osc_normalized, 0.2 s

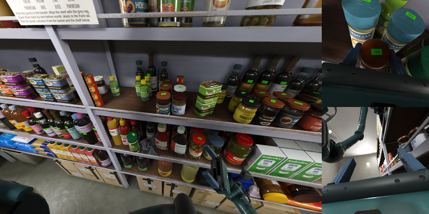R 357 -116 1046, 12 65 75, 99 -17 -1, 100. L 548 165 1554, 82 8 -57, 11 -99 1, 63. Base. Head 10 35. Camera 116 15 1438, 81 14 -57, 17 -98 0

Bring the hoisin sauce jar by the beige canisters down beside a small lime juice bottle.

[0.000, 0.000, 0.000, 0.000, 0.000, 0.000, -0.82, 0.001, -0.006, 0.100, 0.012, 0.003, 0.001, 0.02, 0.000, 0.000, 0.000, 0.000, 0.000]
